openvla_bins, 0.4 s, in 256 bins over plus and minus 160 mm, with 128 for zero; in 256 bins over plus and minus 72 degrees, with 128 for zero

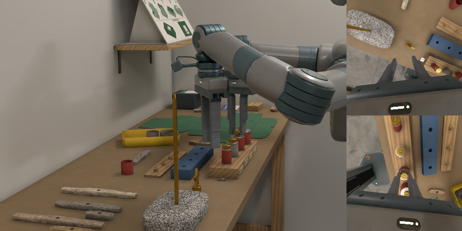R 201 45 1806, 2 98 19, -83 -9 55, 25. L 97 64 1478, 3 98 19, -24 -18 95, 55. Base. Camera 1290, -2 -98 -19

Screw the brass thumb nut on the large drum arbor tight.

128 128 128 130 207 144 1 128 128 128 128 128 128 109 128 128 128
